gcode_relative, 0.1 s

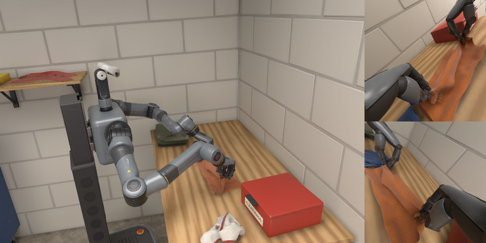R 512 -390 82, 7 12 -99, 93 35 11, 0, tips 17 37 121, 24 48 124, 6 45 124, -13 48 121. L 542 -151 70, 3 -14 -99, -81 58 -11, 0, tips 17 -39 124, 24 -53 125, 6 -51 126, -13 -48 121. Base. Camera -79 -1425 844, 33 87 -37, 92 -38 -6

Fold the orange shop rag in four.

T1 G91 G1 X-8.3 Y2.0 Z6.7 A0.2 B-0.7 C0.0 S0.0
T2 G91 G1 X-12.9 Y2.4 Z2.6 A-0.2 B-0.3 C0.0 S0.0
